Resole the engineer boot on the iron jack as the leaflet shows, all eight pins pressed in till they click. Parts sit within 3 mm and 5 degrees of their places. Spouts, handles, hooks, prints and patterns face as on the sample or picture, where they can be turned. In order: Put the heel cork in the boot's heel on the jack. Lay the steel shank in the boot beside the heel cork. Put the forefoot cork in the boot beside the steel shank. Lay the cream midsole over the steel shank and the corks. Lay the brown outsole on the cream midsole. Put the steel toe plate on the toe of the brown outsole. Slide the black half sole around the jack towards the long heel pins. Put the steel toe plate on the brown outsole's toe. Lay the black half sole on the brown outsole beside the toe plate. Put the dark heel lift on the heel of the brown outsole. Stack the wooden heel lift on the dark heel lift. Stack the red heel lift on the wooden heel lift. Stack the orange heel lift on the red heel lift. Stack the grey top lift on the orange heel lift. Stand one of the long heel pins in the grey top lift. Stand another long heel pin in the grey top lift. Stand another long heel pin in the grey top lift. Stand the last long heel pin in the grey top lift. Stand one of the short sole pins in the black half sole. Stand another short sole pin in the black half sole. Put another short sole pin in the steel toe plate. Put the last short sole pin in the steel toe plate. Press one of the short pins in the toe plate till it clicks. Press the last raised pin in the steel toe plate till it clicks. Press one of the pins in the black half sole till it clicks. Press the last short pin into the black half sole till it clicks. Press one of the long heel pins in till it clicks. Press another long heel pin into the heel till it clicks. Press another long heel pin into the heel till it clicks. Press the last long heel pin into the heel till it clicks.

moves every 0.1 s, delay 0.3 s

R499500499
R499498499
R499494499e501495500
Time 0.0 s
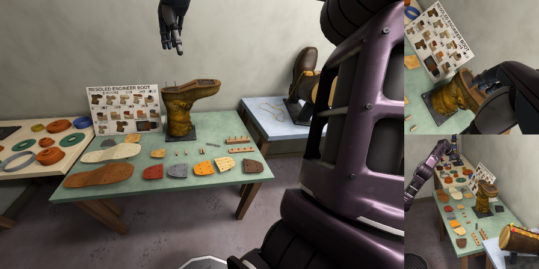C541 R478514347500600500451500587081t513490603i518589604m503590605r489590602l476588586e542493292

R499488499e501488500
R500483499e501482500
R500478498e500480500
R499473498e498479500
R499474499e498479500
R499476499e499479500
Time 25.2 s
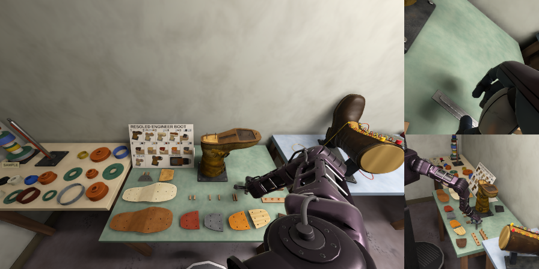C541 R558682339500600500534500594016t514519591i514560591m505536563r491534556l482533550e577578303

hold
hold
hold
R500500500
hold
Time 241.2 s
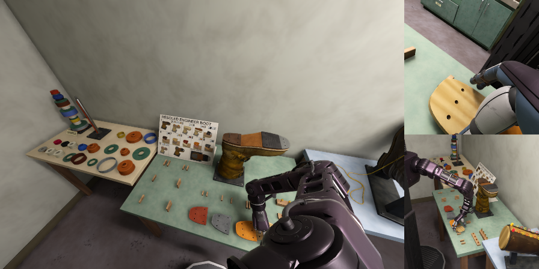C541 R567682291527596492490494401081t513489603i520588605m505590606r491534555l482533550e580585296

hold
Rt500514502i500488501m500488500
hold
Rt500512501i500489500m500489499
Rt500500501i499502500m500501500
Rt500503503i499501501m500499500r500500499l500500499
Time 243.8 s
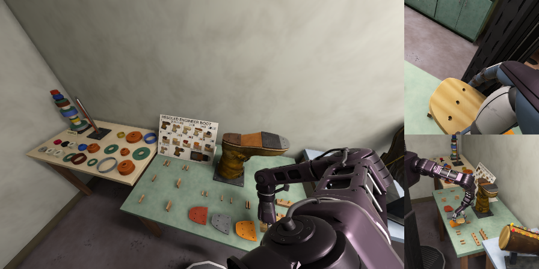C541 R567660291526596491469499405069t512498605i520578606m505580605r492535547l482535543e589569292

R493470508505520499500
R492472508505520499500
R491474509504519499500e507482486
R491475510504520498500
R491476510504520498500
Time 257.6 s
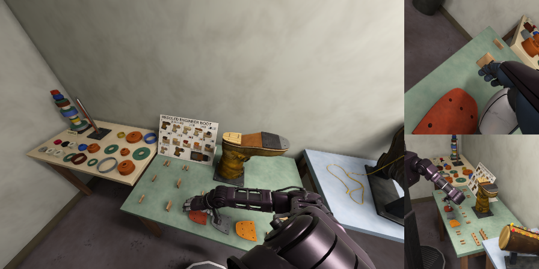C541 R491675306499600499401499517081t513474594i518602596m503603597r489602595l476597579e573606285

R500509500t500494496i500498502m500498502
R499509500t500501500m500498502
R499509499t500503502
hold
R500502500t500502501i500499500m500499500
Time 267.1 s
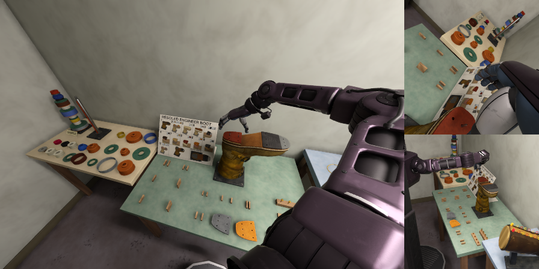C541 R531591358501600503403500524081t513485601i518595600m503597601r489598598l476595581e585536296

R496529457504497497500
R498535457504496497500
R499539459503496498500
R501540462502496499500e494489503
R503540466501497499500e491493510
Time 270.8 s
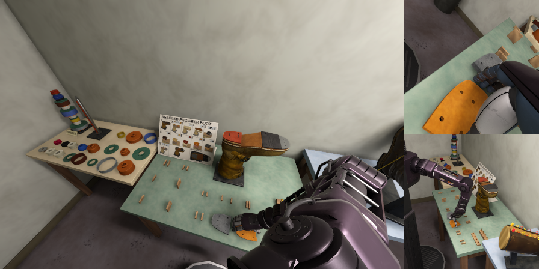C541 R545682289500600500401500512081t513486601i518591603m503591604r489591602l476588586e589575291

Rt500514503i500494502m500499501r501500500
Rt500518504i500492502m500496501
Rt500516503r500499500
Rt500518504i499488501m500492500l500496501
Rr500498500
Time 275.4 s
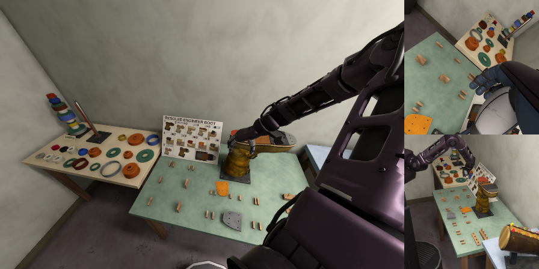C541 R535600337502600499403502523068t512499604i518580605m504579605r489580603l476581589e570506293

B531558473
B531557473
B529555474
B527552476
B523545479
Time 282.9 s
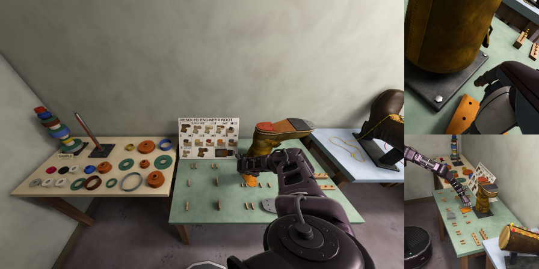C541 R569679363495596526598500519060t512490603i513589604m505537563r492533555l482533550e566585308

R500512500
R500506499
hold
hold
hold
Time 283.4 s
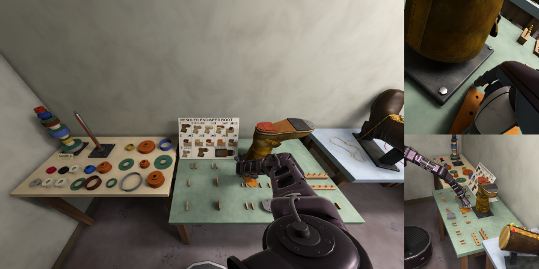C541 R569685364497597525598499519061t512490603i513589604m505537563r492533555l482533550e561591308

hold
hold
R499500500
hold
R499501499
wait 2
Rt500510502i500495502
Rt500515501i500488501
hold
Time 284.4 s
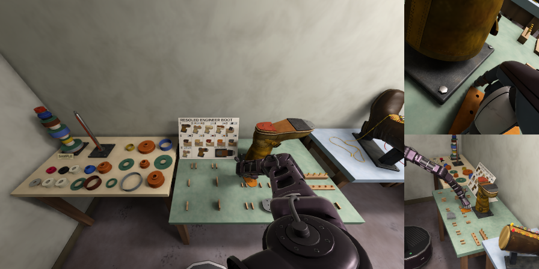C541 R569685364496597525598499518061t513489603i513589604m505537563r492533555l482533550e560591308

R500500500t499509501
Rt499503501i500497501
Rt499506501i500491502m500500498r500501499l500500499
Rt499509501i500491502m500500497r500500498l501500498
Rt499511501r500500497
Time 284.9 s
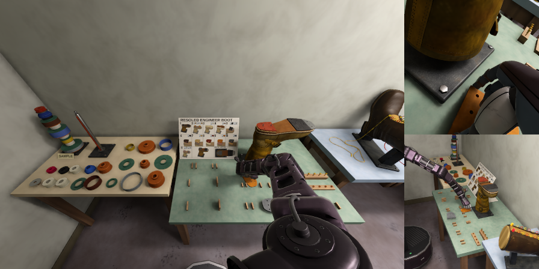C541 R569685364496597525598500519050t514496604i513582604m505537563r492533555l482533550e561591308

R499500499m500500497l501500498
Rm500500497r500500498l500500498
Rr500500498l500500498
Rm500500497r500500498l500500498
hold
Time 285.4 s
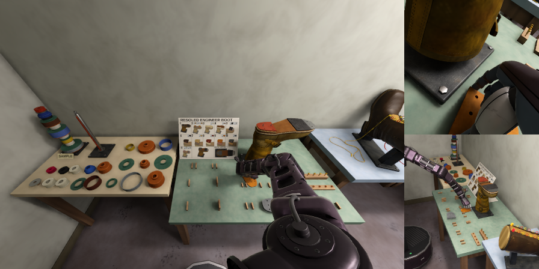C541 R569685364496597525598499519050t513495604i513580605m505537559r492533553l483533548e561591308

hold
R500498499r500501499l500501499
R500495498
R500489497
R501483496
R501477494t501509502r499501499l500501499
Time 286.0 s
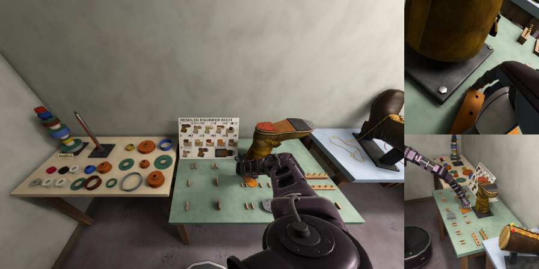C541 R569685363496597525598499519050t513496604i513581605m505537555r492534550l482533545e561591308

R502472491
R502470489
R502471487
R502471485
R502473484
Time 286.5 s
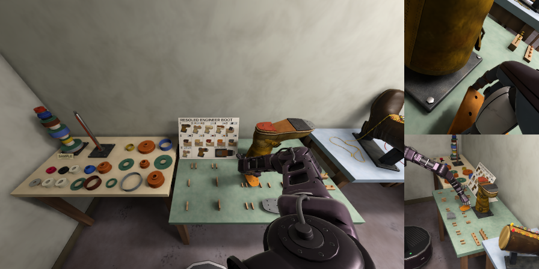C541 R570674360497597525598499519050t513496604i513581605m505537555r491535549l482534544e569583307

R502477486
R502482489
R501490494
hold
hold
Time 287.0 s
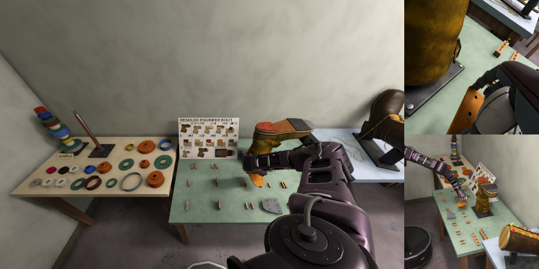C541 R571661353497597525598499518050t513496605i513581605m505537555r491535549l482535544e580573302

hold
hold
R503497491500495499500t500507501i500493501
R506494482499490498500t500506501i500494501r500500501l500500501
R506493476498486498500m500500501
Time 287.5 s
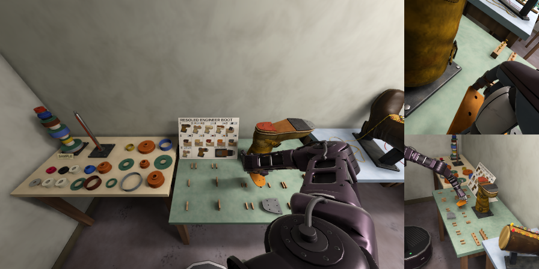C541 R571659352497597525598499518050t513496605i513581605m505537555r491535549l482535544e582571301

R502493476498484498500t500505501i500495501r500500502l500499501
R496494478498483497500m500500502l501499501
R492495479498482497500l501499501
R490496481498481497500
R488497482497481497500i500495500m500500501r500499501l500500501
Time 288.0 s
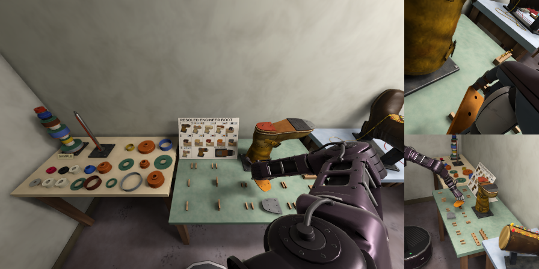C541 R573656343495597522592496539050t513496605i513581605m505537556r491535550l482534545e587566295

R487497484497482497500t500505500
R486498485498481497500m500500501
R486499486498481497500i500496501
R485500486497481497500
R485500487497482497500
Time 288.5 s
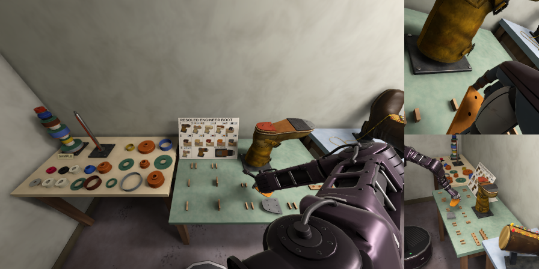C541 R567655334494599516574494567050t513496604i512581605m505537558r491534552l482534547e591563291

R484501487497481497500t500504501
R483502487497481497500
R483504487498481497500
R482506487497481498500
R482507487497481498500
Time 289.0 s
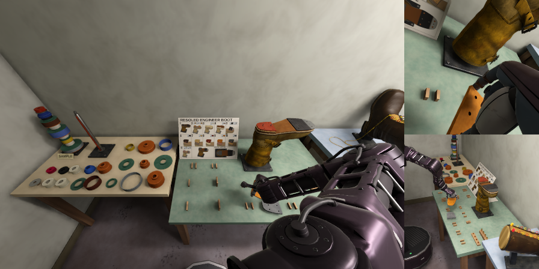C541 R560655327495600509546494589051t513496604i512581605m505537558r491534552l482534547e593562289

R481510486497482498500
R481513486497482497500
R483513488498485498500
R486511490499490499500
R492507494499495499500
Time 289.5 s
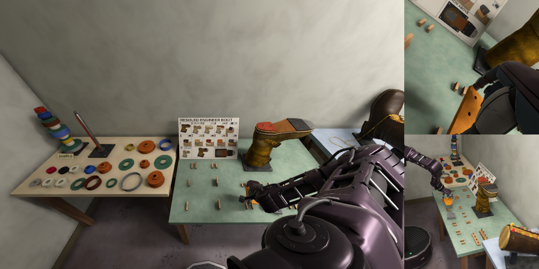C541 R551659320498600503514498599051t513496604i512581605m505537558r491534552l482534547e592564290

hold
hold
hold
hold
Rt500505501i501494501
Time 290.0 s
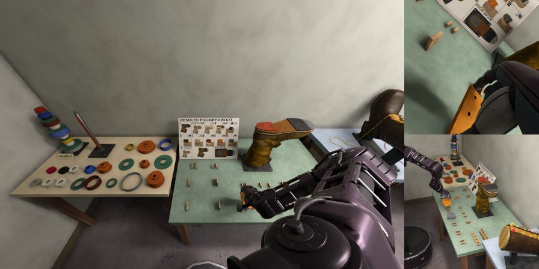C541 R546663316500600501501500600051t513496604i512581605m505537558r491534552l482534547e590568292

Rt500506501
hold
Ri500494501m500500499e503501496
Rr500501499
Re504502494
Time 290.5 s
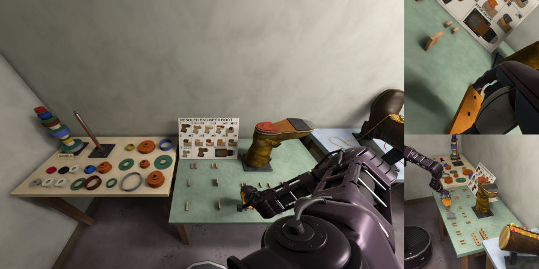C541 R546663316500600501501499600050t513496604i513581605m505537558r491534552l482534547e590568292

Rl500500499
Re504503493
hold
Re503503494
hold
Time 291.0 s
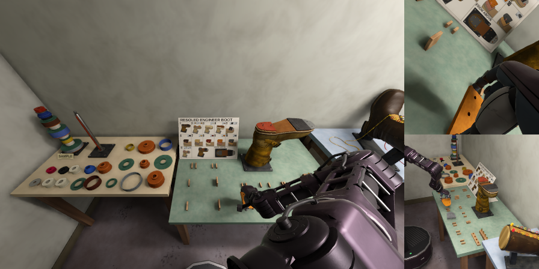C541 R546663317500600501501499600050t513496604i513581605m505537558r491535551l482534546e591569290

Re504503493
hold
Re504505491
Re505504490
Re505506488
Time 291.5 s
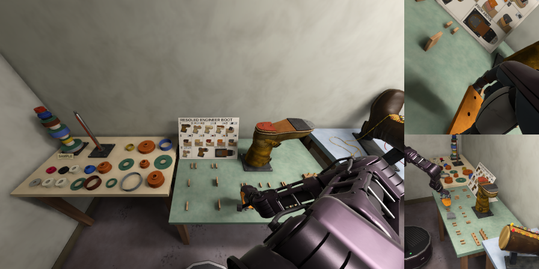C541 R546663316500600500501500600050t513496604i513581605m505537558r491535551l482534546e593570287

Re505506488
Re506508485
Re506510482
Re506513478
Re505516475
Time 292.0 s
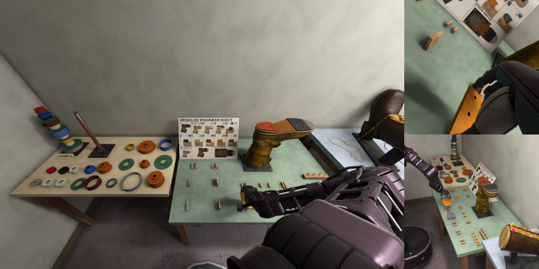C541 R546663316500600500501500600050t513496604i513581605m505537558r491535551l482534546e595573282

Re504519471
R500499500501500503500e504513473
R501499499501500509500e506501479
R502499500500500515500
R502499500500500518500
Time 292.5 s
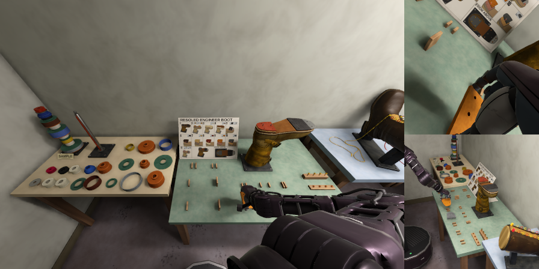C541 R546663316499600500501500600050t513496604i513581605m505537558r491535551l482534546e597581270

R503499500500500519500
R504499499500500520500
R503500500501500520500
R503500500501500520500
R503500500500500519500
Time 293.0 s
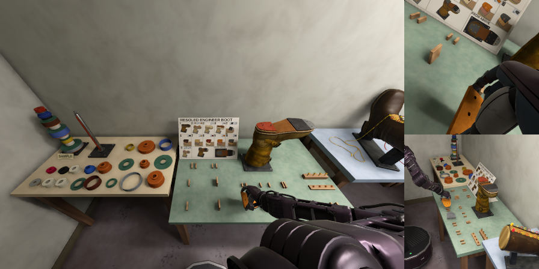C541 R547663316471596501501500600050t513496604i513581605m505537558r491535551l482534546e600579260

R503501500500500519500
R502501501500500520500
R502502500500500520500
R502502500500500520500
R503503500500500519500
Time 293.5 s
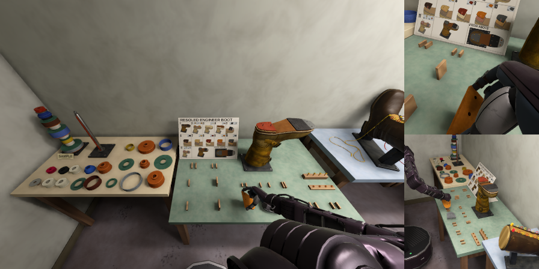C541 R548663316440580502502499600050t513496604i513581605m505537558r491535551l482534546e600583251

R503504500500500519500t501506501i499494501
R502504500500500519500
R502505500500500520500
R502505500500500520500
R502506500500500519500
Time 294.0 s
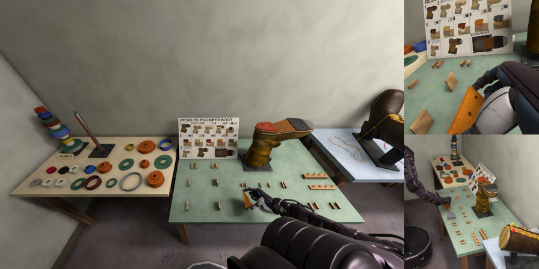C541 R549663317416554502502499600050t513496604i512581605m505537558r491535551l482534546e596592249

R503507500500500519500
R503508500500500518500
R502508500500500515500t497506501i500494501
R501507499500500510500
R500505499t493506501
